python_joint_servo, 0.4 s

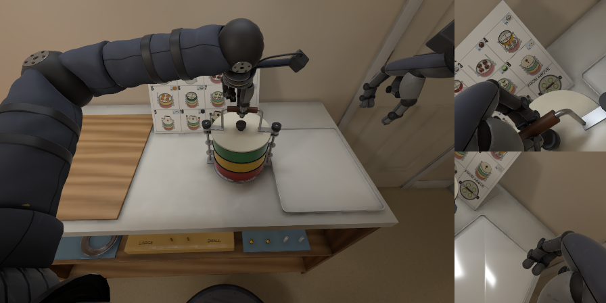R joints 129 59 -109 110 95 -66 31, 526 -230 1142, -1 0 -100, 94 35 -1, 44, tips 15 17 124, 24 77 125, 6 77 125, -10 40 66, -21 39 60. L joints 99 28 -82 106 64 -97 83, 547 65 1079, -1 1 -100, -99 -15 1, 0, tips 16 -39 123, 25 -53 125, 7 -52 124, -10 -40 64, -21 -39 57. Torso joints 673. Base. Head 12 48. Camera 129 17 1383, 65 14 -74, 21 -98 0
right.servo_j([2.257, 1.033, -1.898, 1.912, 1.666, -1.151, 0.545])
right.gripper.move(0.044)
right.move_thumb(0.015, 0.017, 0.124)
right.move_index(0.024, 0.077, 0.125)
right.move_middle(0.006, 0.077, 0.125)
right.move_ring(-0.010, 0.040, 0.066)
right.move_little(-0.021, 0.039, 0.060)
left.servo_j([1.727, 0.480, -1.439, 1.847, 1.118, -1.686, 1.453])
left.gripper.move(0.000)
left.move_thumb(0.016, -0.039, 0.123)
left.move_index(0.025, -0.053, 0.125)
left.move_middle(0.007, -0.052, 0.124)
left.move_ring(-0.010, -0.040, 0.064)
left.move_little(-0.021, -0.039, 0.057)
torso.move(0.673)
base.move(0.000, 0.000, 0.000)
head.move(0.210, 0.836)

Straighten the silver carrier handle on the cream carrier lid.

right.servo_j([2.259, 1.036, -1.897, 1.917, 1.665, -1.152, 0.548])
right.move_index(0.023, 0.077, 0.125)
left.servo_j([1.739, 0.479, -1.429, 1.846, 1.125, -1.694, 1.449])
left.move_thumb(0.021, -0.075, 0.102)
left.move_index(0.018, -0.032, 0.114)
left.move_middle(0.004, -0.035, 0.114)
left.move_ring(-0.009, -0.040, 0.059)
left.move_little(-0.020, -0.040, 0.055)
